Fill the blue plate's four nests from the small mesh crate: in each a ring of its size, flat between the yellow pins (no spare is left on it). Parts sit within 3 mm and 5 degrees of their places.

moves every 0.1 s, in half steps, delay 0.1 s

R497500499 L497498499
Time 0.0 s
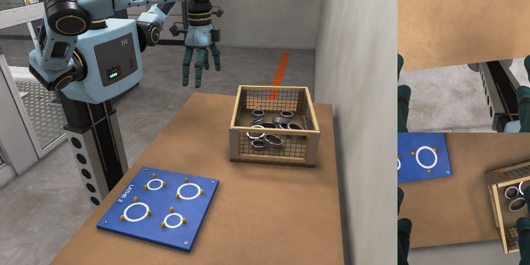C532 R499573445500600500545500589112t519434631i519566631m481566631r481434631e425523425 L500576539500600500455500411112t519566631i519434631m481434631r481566631e474531611

B503497495
B511489481
B522478463
B532468448
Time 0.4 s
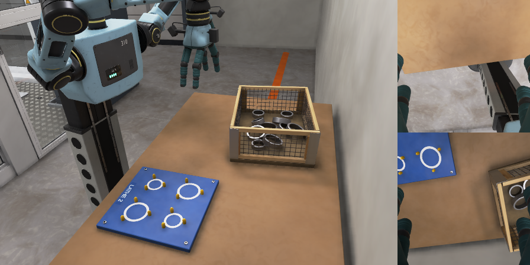C532 R498572440500600499548501588112t519434631i519566631m481566631r481434631e424523422 L501576534500600499452499412112t519566631i519434631m481434631r481566631e477531607

L501500481 B538461437
B540458432
B539459434
B534465443
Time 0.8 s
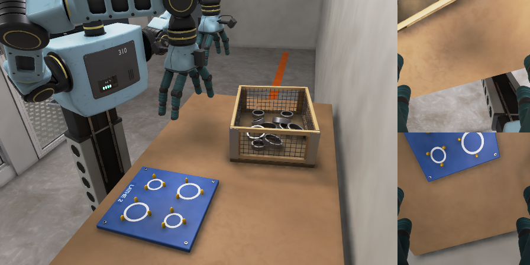C532 R488574398499600501563500578112t519434631i519566631m481566631r481434631e413524399 L509576491500600501437500422112t519566631i519434631m481434631r481566631e496531572

R492492515 B526473456
B516484474
hold
hold
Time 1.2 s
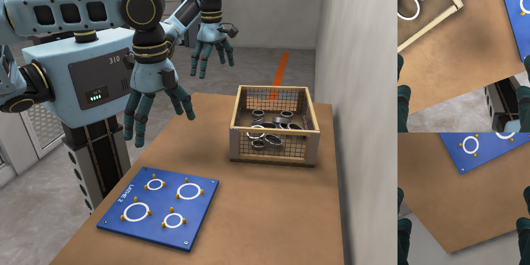C532 R477573377500600501571500570112t519434631i519566631m481566631r481434631e401523382 L507576466500600501429501429112t519566631i519434631m481434631r481566631e507532544

hold
hold
hold
hold
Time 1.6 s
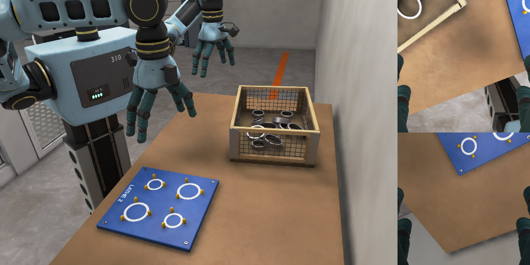C532 R478573380499600500571501570112t519434631i519566631m481566631r481434631e402523383 L509576469500600500429500429112t519566631i519434631m481434631r481566631e506532544

hold
hold
hold
R482492487 L520512503500500503500t500489500i500511500m500511500r500489500
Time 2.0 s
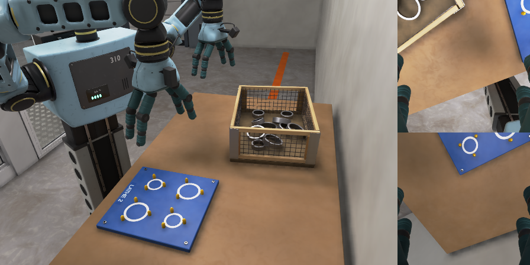C532 R478573378500600500571500570112t519434631i519566631m481566631r481434631e402523382 L508576468500600500429500429112t519566631i519434631m481434631r481566631e506531544

R466488469 L545526500500502506500t500488500i500512500m500512500r500488500
R447480448 L575542498500504508500t500489500i500511500m500511500r500489500
R436474437 L595554498499504510500t500489500i500511500m500511500r500489500
R428470431 L612564501499506513500t500497501i500504501m500504501r500496501
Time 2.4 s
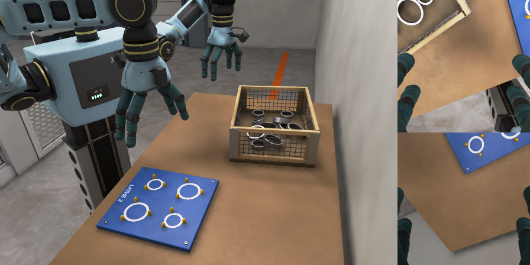C532 R473571373500600500571500570112t519434631i519566631m481566631r481434631e398523381 L516580468496600500429497430092t519554631i519445631m481445631r481555631e509534543

R423468430 L622568502497506514500t500485501i500523501m500523501r500477501
R423470430 L626572504497506514500t500497499i500503499m500503499r500497499
R423470430 L627572502497506511500t500499499i500501499m500501499r500499499
R425470431 L627574502497506511500t500495499i500508499m500508499r500492499
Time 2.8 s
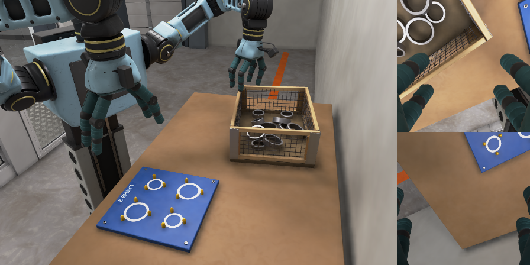C532 R462566362500600500571500570112t519434631i519566631m481566631r481434631e388524377 L535591468487599499427490432069t519544632i519458632m481458632r481542632e514539540

R429472432 L629572501497506511500t500501499i500498499m500498499r500502499
R436474442 L627572502497504511500t500501500
R447478451 L624570502497504511500
R464486468 L615564501496504510500
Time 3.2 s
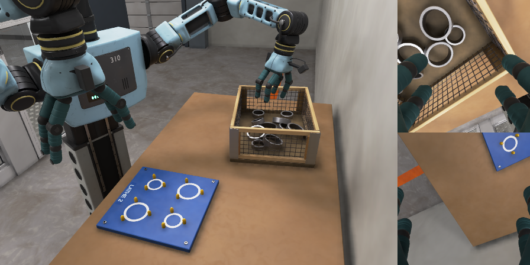C532 R451562352500600500571500570112t519434631i519566631m481566631r481434631e380525374 L556603468478598499426483435072t519545631i519456631m481456631r481544631e519541530

L603558501497504508500
L586548501497504506500
R496498501 L566538501497504503500
L540524500
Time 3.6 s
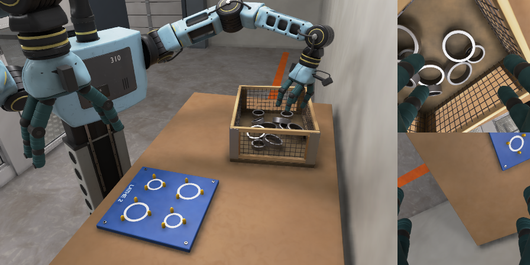C532 R448561348500600500571500570112t519434631i519566631m481566631r481434631e378525374 L572612468472596498426477436075t519546631i519455631m481455631r481545631e525547515

hold
L504502499
hold
hold
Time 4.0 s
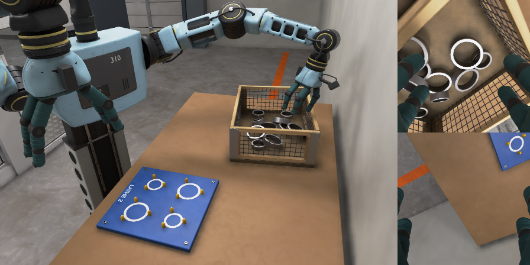C532 R448560349500600500571500570112t519434631i519566631m481566631r481434631e378525374 L576615468472596497426476437075t519546631i519455631m481455631r481545631e526551509

R497500500 L497498500500500500500
hold
hold
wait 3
R493498501 L494498503
